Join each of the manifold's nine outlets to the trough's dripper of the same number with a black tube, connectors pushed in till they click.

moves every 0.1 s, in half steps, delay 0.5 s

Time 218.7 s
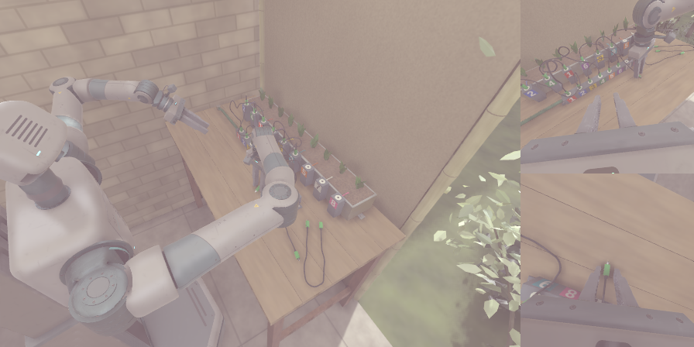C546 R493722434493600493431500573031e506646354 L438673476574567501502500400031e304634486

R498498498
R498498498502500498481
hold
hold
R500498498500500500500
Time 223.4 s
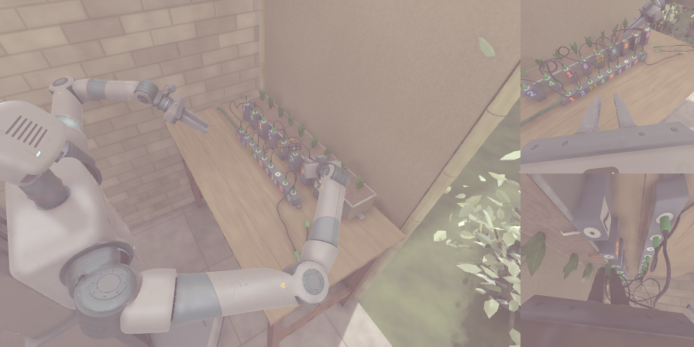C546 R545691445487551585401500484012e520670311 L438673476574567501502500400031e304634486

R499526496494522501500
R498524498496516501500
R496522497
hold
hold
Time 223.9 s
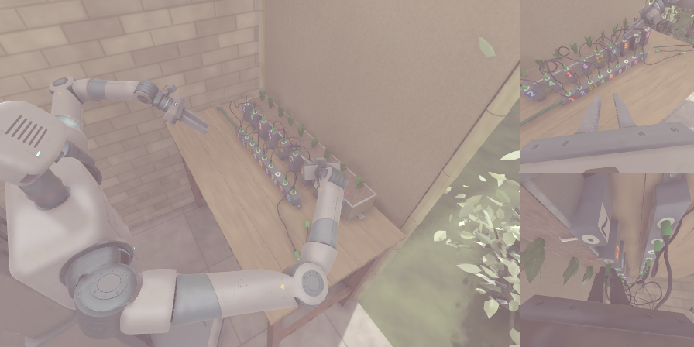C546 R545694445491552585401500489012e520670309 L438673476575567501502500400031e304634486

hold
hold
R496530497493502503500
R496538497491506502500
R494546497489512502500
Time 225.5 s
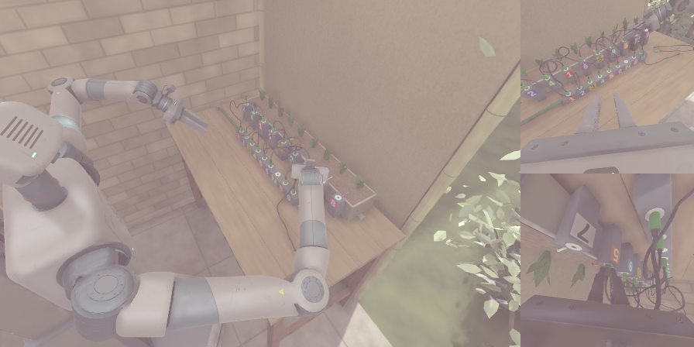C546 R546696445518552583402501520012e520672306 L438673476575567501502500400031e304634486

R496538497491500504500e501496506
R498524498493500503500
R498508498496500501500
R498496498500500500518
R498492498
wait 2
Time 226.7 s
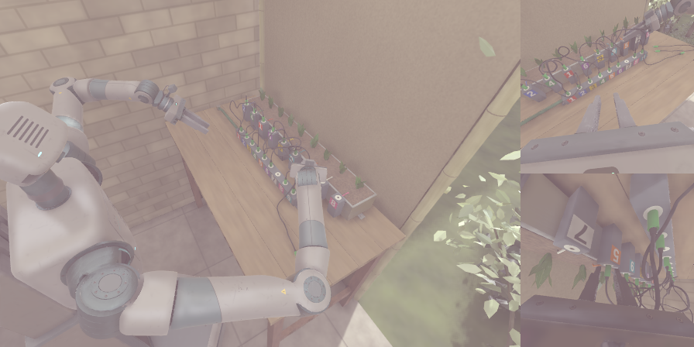C546 R546696445519552583403500522030e521671305 L438673476574567501502499400031e304634486

R478444376491500502500
R487452353485498503500
R501474340476498508500e506440379
R513496334470498509500e501438386
R525526336464498509500
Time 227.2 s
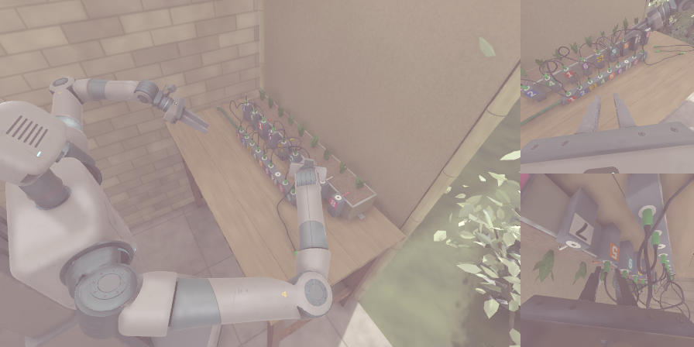C546 R544692441519552583403500523030e522669299 L438673476574567501502499400031e304634486

R534550341461498511500
R537580356461498511500
R538598375461500511500
R530608406466500510500
R522604435470500509500
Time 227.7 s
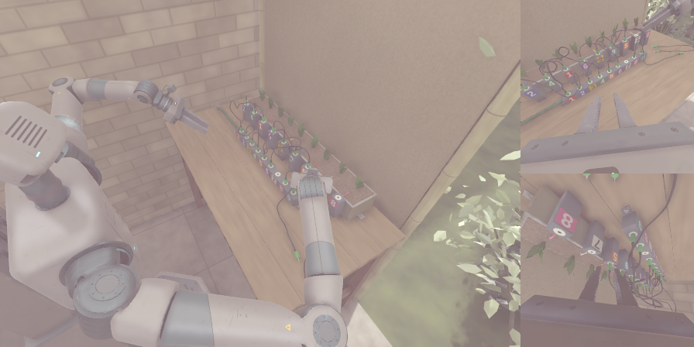C546 R544686413518562576403500522030e524659276 L438673476575567501502500400031e304634486

R511584463479500506500
R506560481485500503500
R502534490
hold
hold
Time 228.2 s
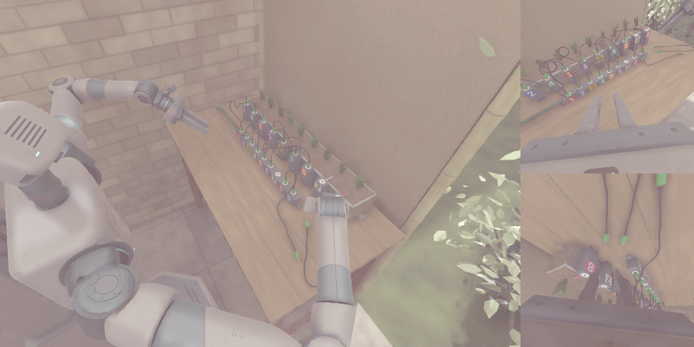C546 R552702388513580559402500522030e522658267 L438673476574567501502500400031e304634486

hold
hold
hold
R498498500
hold
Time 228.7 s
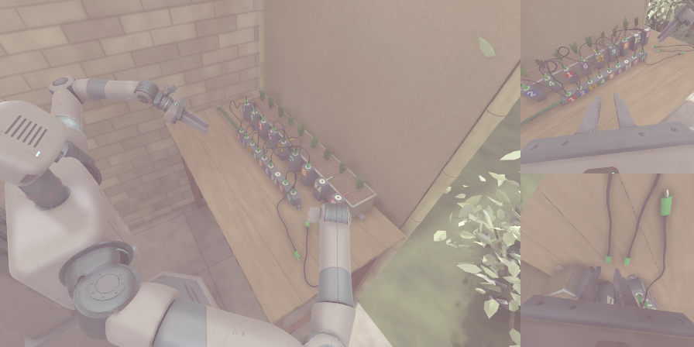C546 R553712385511585552402500522030e522660268 L438673476574567501502500400031e304634486

R498498502
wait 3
R498518500500490500500
R498538500500482500500
R498556498500482500500
R500558498
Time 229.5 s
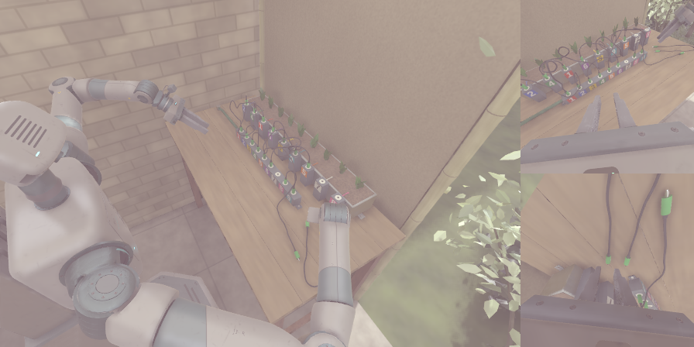C546 R553712385511585552402500522030e522660269 L438673476574567501502500400031e304634486

R500546498
R498532498
hold
R498506500
hold
R498500500500500500470
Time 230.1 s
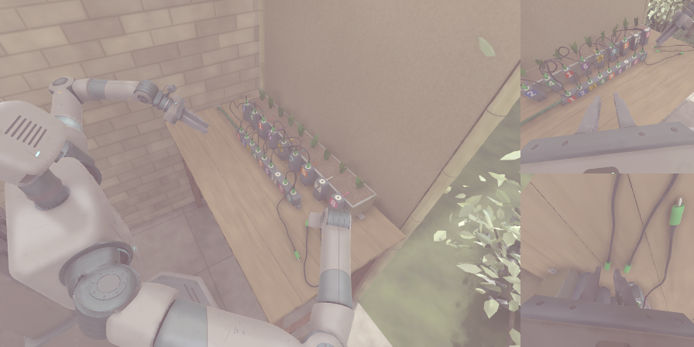C546 R553720385507585552401500514030e521664269 L438673476574567501502500400031e304634486

hold
hold
hold
hold
hold
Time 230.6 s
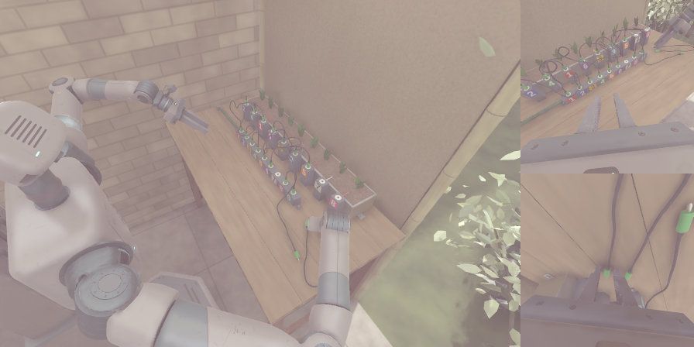C546 R553723385507585552401500513030e521665269 L438673476574567501502500400031e304634486

R498496498
R498492498
R500482498e504486501
R500472498500498498500
R500460500501492492500
R498452502501480486500
R497442504501464474500
R499434506501446462500
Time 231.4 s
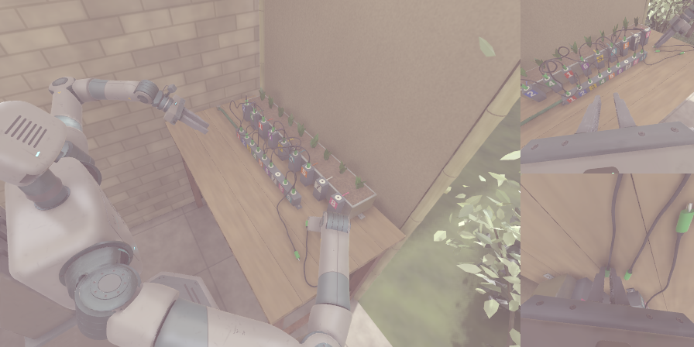C546 R553722385507585552401500513012e521665269 L438673476574567501502500400031e304634486

R498430510502430447500
R497430514502418435500
R497428518503410427500
R496430524502408423500
R494432529501410419500
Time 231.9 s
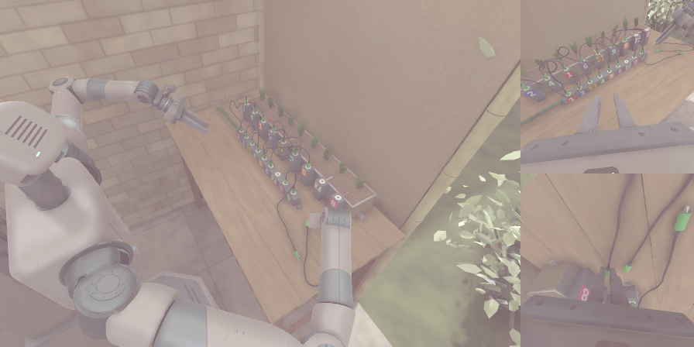C546 R553713386508584554401511498012e522660268 L438673476574567501502500400031e304634486

R495436536501412417500
R496442542500414414500
R497448548498416412500e507484518
R498456555496418410500e508484522
R499464561495420407500
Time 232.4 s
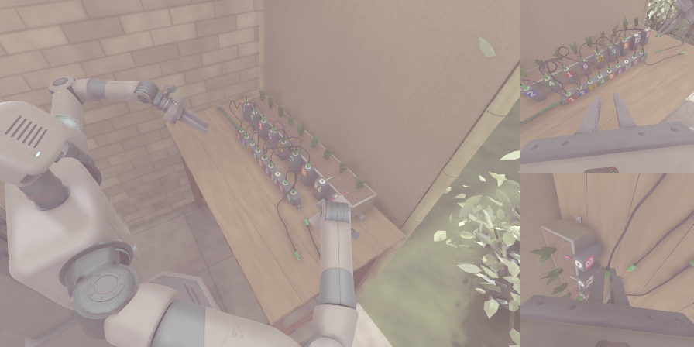C546 R552700390513577562433553448012e522656266 L438673476574567501502500400031e304634486

R502474565493422405500
R506480568492424403500
R510488567490428400500
R510496567490430400500
R513502561487434404500
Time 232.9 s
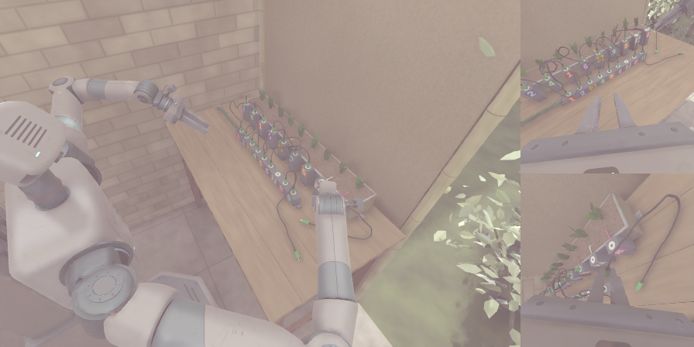C546 R552691400518568571507571430012e523653269 L438673476574567501502500400031e304634486

R512506557488440410500
R516506548488452424500
R513508541491462439500
R513508531493476460500
R510506524496486477500
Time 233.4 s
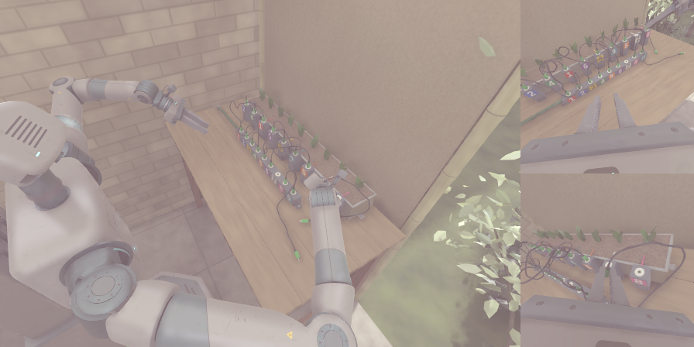C546 R553689413523558578577539449012e525653276 L438673476574567501502500400031e304634486

R507504516
R504502511
R503500505500500498500
hold
hold
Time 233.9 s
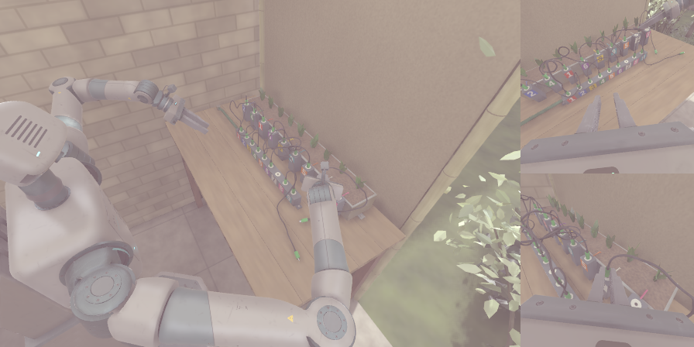C546 R556691421524553581595502470012e525652283 L438673476574567501502500400031e304634486

hold
R498498498
hold
hold
hold
R499498496
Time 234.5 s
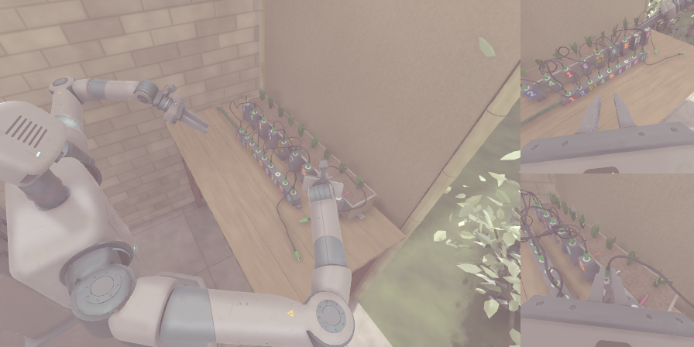C546 R556691423525553581596500470012e525653284 L438673476574567501502500400031e304634486

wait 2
R501504496
R501510494
R501516494
R501518496
R499522496498506500500
R499526496496514501500
R497532495491520502500
R497540495489524504500
R497546493489526504500
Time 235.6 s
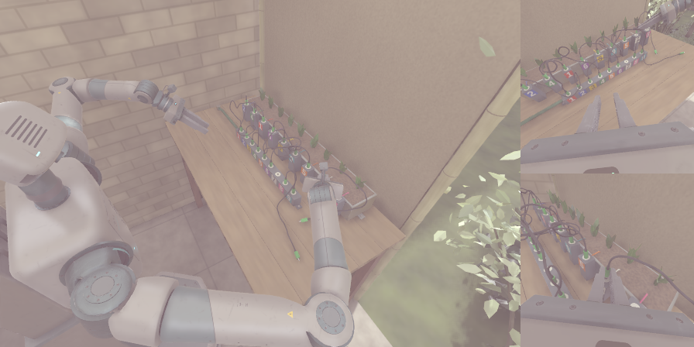C546 R557694422525553581596500470012e525654284 L438673476574567501502500400031e304634486

R497550493489526506500
R497546493491524506500
R497550493488524508500
R497550493488524508500
R497550493488522508500
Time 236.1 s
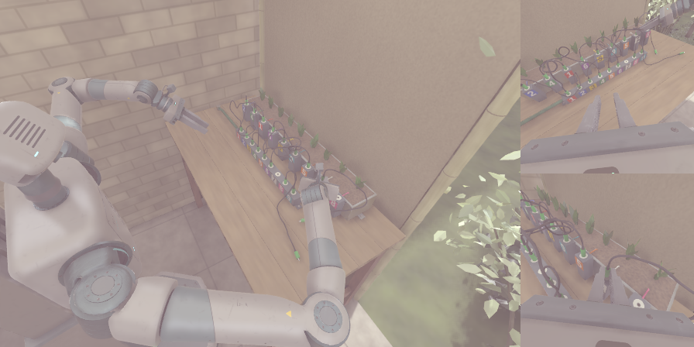C546 R557696422535555576591499459012e525658286 L438673476575567501502500400031e304634486

R497550493488516508500
R497548493
hold
hold
hold
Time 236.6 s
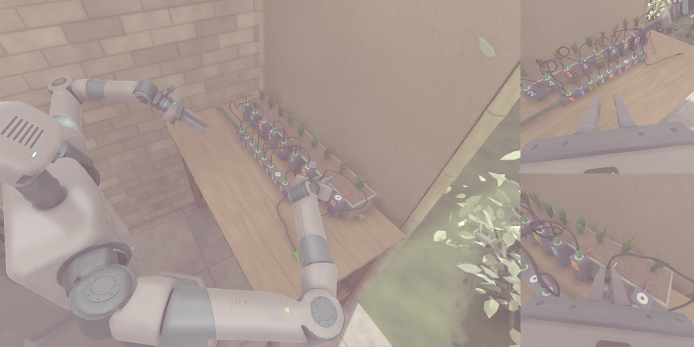C546 R557697422546554570584500445012e524662290 L438673476575567501502500400031e304634486

R497534493493500507500
R497520495495500505500
R499506496498500502500
R498494498500500500518
R498492498
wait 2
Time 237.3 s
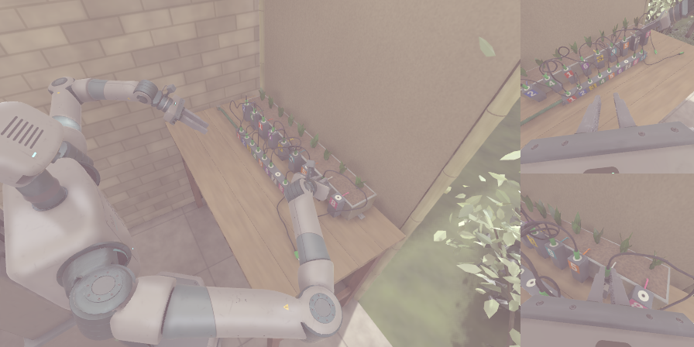C546 R557697422549554568582500442012e524663291 L438673476575567501502500400031e304634486

R494492497
R494490491
R487484483
R473468469500500502500e503480474
R458456452499502506500e505466464
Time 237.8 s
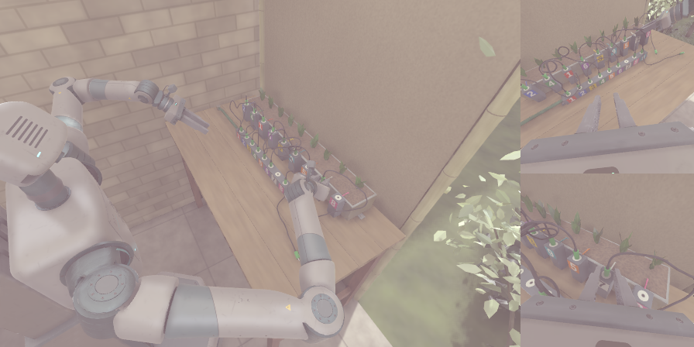C546 R557696422549554569582500442030e524663291 L438673476574567501502500400031e304634486

R445448435496508524500e507448465
R438452419488518544500e508436467
R436466409477528569500
R437490401468536586500
R444526406458544594500
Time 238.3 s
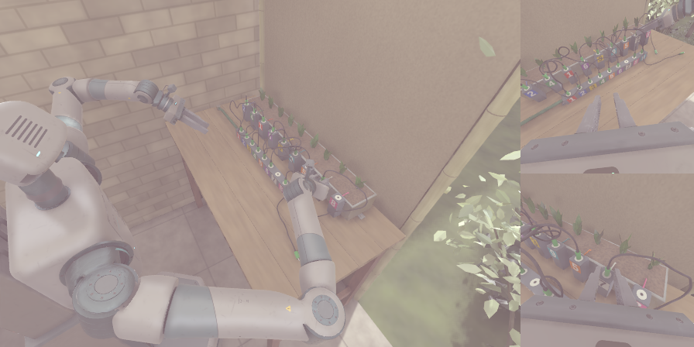C546 R554693420548555568582500442030e524660288 L438673476574567501502500400031e304634486

R455560416450550594500
R467588435442554591500
R476600453440558584500
R485598469440558572500
R490586480444554559500
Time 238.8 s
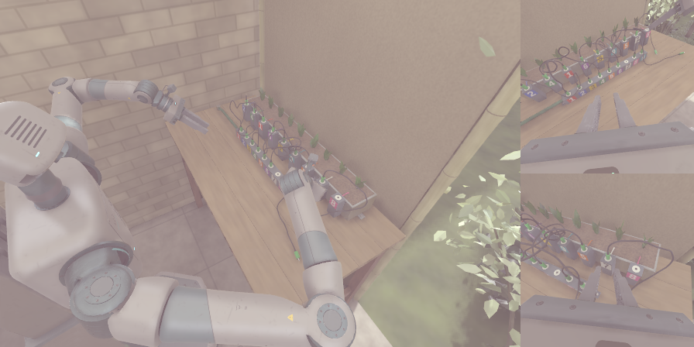C546 R544687404535577554568519429030e526648284 L438673476574567501502500400031e304634486

R492564488458540539500
R495544493472524521500
R497524493486512510500
hold
hold
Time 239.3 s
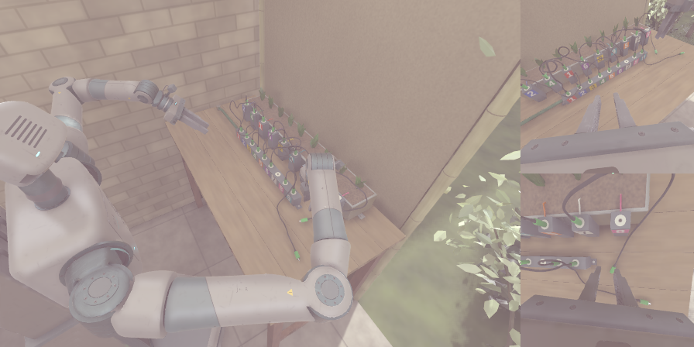C546 R539704393496599513526514404030e526648304 L438673476574567501502500400031e304634486

hold
hold
R494522499500506510500
R493544497498512520500
R493562497498512520500
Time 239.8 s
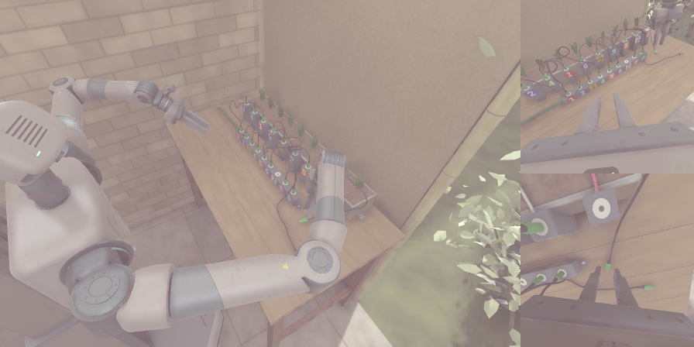C546 R539711392483599498511500401030e524650312 L438673476574567501502500400031e304634486

R499562496499508514500
R501548496
R503532496
hold
hold
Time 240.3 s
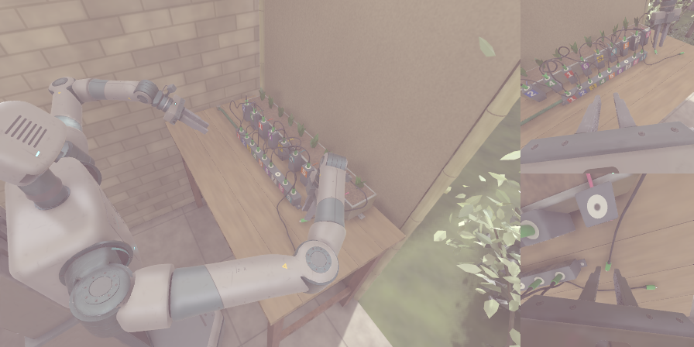C546 R538716392476597498506500400030e523653314 L438673476574567501502500400031e304634486

hold
R500500498500500500489
hold
R498498498500500500481
hold
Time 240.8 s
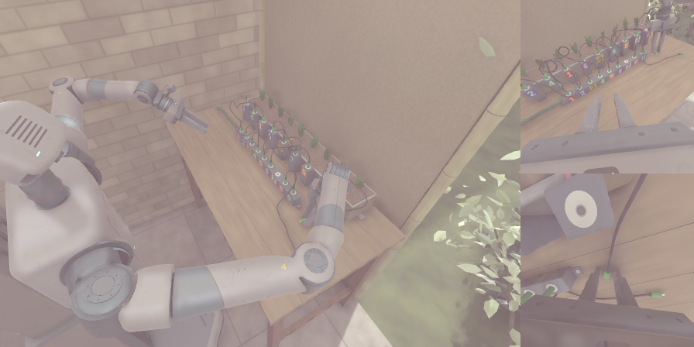C546 R538723392473596498505500400030e523657315 L438673476574567501502500400031e304634486

hold
hold
R498486498
R494468497503498496500
R491436496512492488500
